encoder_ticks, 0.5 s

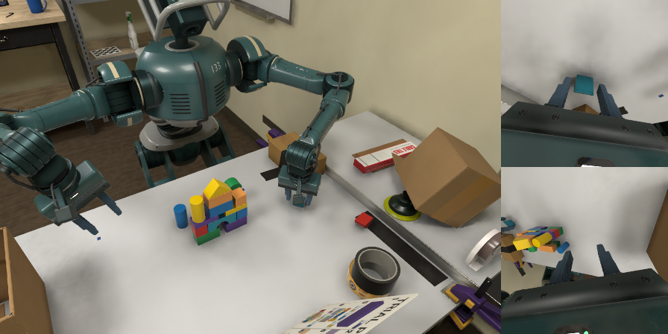R joints 107 67 -88 85 114 -104 15, 449 -362 237, -5 31 -95, 16 -93 -32, 46. L joints 89 29 -99 92 92 -96 10, 448 151 35, -17 21 -96, -79 -61 1, 50. Torso joints 262. Base. Camera 999 -353 744, -67 41 -63, 52 85 0
3262,2805,1052,3019,3349,864,2223,46,3056,2377,920,3090,3090,961,2166,50,262,0,0,2048

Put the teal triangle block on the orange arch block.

3262,2803,1052,3018,3350,862,2225,50,3056,2377,920,3091,3090,961,2166,5,262,0,0,2048
